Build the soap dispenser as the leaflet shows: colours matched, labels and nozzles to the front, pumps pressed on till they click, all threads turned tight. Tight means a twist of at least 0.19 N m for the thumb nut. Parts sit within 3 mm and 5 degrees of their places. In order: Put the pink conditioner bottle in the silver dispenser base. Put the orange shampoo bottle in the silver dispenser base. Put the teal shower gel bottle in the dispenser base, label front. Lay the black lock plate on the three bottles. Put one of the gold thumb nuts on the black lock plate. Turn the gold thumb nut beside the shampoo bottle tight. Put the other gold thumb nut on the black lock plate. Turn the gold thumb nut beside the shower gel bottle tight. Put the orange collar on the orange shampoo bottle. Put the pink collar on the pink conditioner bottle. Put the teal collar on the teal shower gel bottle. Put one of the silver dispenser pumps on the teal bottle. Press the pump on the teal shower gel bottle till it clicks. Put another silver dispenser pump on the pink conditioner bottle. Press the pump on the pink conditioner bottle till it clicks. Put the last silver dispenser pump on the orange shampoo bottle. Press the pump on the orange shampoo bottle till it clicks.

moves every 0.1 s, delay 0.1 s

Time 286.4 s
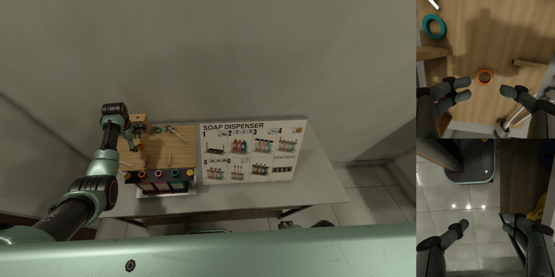C555 R572680253500600500494500600060t500461645i512538646m488538646e601591186 L406672358499600502516502401044t500531630i512470631m488470631e420611278

L500499500
hold
hold
hold
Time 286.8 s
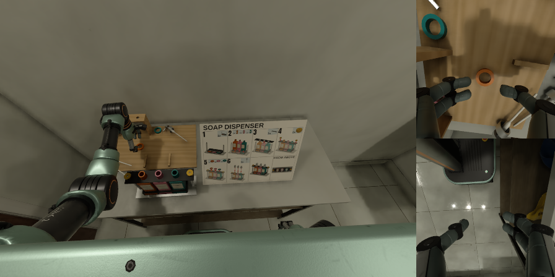C555 R572680253500600500494500600060t500461645i512538646m488538646e601591186 L406672358499600502516502401044t500531630i512470631m488470631e420611278

L500503499
L500507500
L500514500500499499500
L500518500
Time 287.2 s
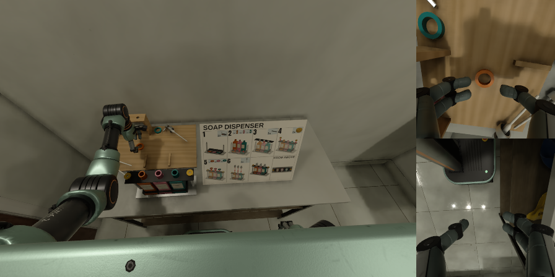C555 R572680253500600500494500600060t500461645i512538646m488538646e601591186 L406674358499600502516502401044t500531630i512470631m488470631e420611278

L500517499
L500511499
hold
hold
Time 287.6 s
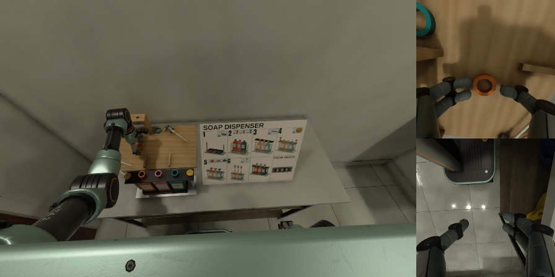C555 R572680253500600500494500600060t500461645i512538646m488538646e601591186 L406680358500600502517502401044t500531630i512470631m488470631e420610279

hold
hold
L500501499
L500502500
L500503500
